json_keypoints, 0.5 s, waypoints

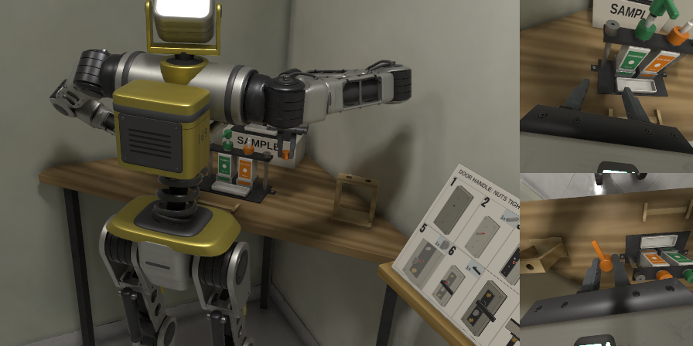R 370 -154 181, 1 0 -100, -12 99 0, 21. L 355 120 89, 78 -15 -61, -19 -98 -1, 60. Base. Camera -1036 -501 848, 85 26 -45, 31 -95 5
{"right": {"points": [369.0, -153.6, 301.5, 372.1, -174.1, 181.5, 367.0, -133.2, 181.4]}, "left": {"points": [262.2, 138.1, 162.9, 347.5, 81.1, 88.9, 362.8, 159.7, 89.3]}, "base": [0.0, 0.0, 0.000]}

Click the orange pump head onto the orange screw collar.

{"right": {"points": [429.7, -50.2, 331.5, 429.2, -59.7, 211.4, 431.8, -39.8, 211.5]}, "left": {"points": [261.4, 137.4, 162.6, 346.7, 80.3, 88.7, 362.1, 158.9, 89.1]}, "base": [0.7, 0.2, 0.000]}
